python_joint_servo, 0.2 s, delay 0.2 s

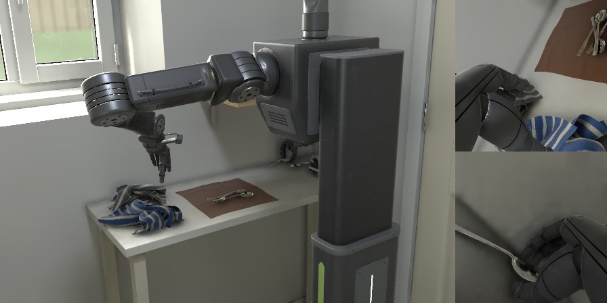R joints 31 46 -48 65 36 -16 25, 617 -369 818, 30 2 -95, 95 5 30, 28, tips 12 19 104, 20 60 105, 5 60 105, -8 34 55, -18 32 50. L joints 45 89 -74 130 58 -33 18, 381 281 951, 0 0 -100, -82 57 0, 81, tips 13 10 103, 18 -89 104, 3 -90 105, -11 -90 102, -24 -88 86. Torso joints 801. Base. Camera -877 833 1420, 82 -50 -29, -53 -85 -3
right.servo_j([0.536, 0.800, -0.832, 1.143, 0.628, -0.278, 0.443])
right.gripper.move(0.028)
right.move_thumb(0.012, 0.019, 0.104)
right.move_index(0.020, 0.060, 0.105)
right.move_middle(0.005, 0.060, 0.105)
right.move_ring(-0.008, 0.034, 0.055)
right.move_little(-0.018, 0.032, 0.050)
left.servo_j([0.785, 1.554, -1.293, 2.274, 1.020, -0.568, 0.309])
left.gripper.move(0.081)
left.move_thumb(0.013, 0.010, 0.103)
left.move_index(0.018, -0.089, 0.104)
left.move_middle(0.003, -0.090, 0.105)
left.move_ring(-0.011, -0.090, 0.102)
left.move_little(-0.024, -0.088, 0.086)
torso.move(0.801)
base.move(0.000, 0.000, 0.000)

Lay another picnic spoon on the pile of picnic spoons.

right.servo_j([0.535, 0.797, -0.831, 1.137, 0.626, -0.274, 0.442])
right.gripper.move(0.014)
right.move_thumb(0.012, 0.025, 0.104)
right.move_index(0.020, 0.052, 0.105)
right.move_middle(0.005, 0.051, 0.105)
right.move_little(-0.017, 0.032, 0.049)
left.servo_j([0.786, 1.553, -1.293, 2.274, 1.021, -0.569, 0.309])
